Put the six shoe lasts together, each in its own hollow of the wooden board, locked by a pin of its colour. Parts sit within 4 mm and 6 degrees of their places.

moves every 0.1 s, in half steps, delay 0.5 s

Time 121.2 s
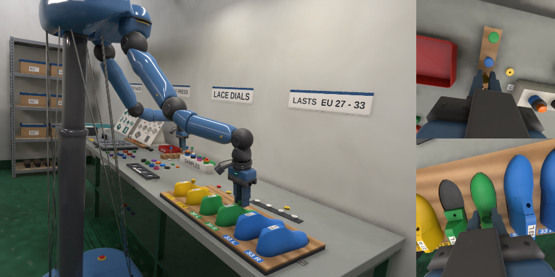C509 R538592482511599507559499419028e468517523 L464596724511599508559500419016e391530675

R469460576 L499444502
R462478594 L499418502
R458494601 L482412493
R460500602 L454424477
R458502601 L426448463500500503500
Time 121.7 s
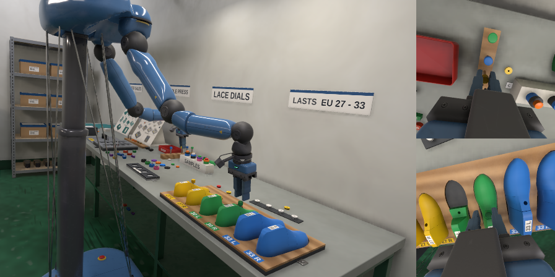C509 R537586484511599507559499419028e466519525 L464592724512599508559500419016e391531675

R457502600 L409474456499498504500
R458500601 L400494451
R460500602 L398502450497500503500
R458502601 L400506451
R460502600503500500500 L398506453499500504500
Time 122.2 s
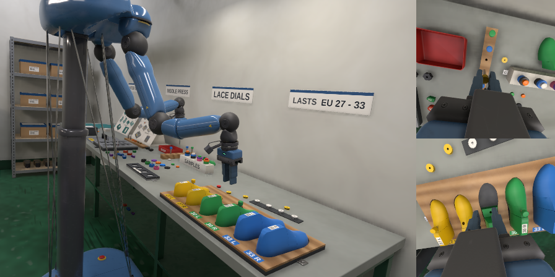C509 R527581510511599506559498419028e452534542 L458572721512599509559500419016e388533673

R462502599 L398506450
R461502601502500501500 L400506451
R460502600 L400506451
R460502600 L400504451499498502500
R460502600 L406504453499498504500
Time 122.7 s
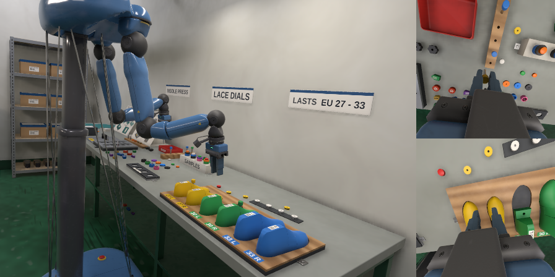C509 R516581538511599506559498419028e436542555 L431571708510599508559500419016e368542661

R460502600 L417502458
R462502599 L435502468497500503500
R464502601 L457502479
R463502602 L478500489
R461502601
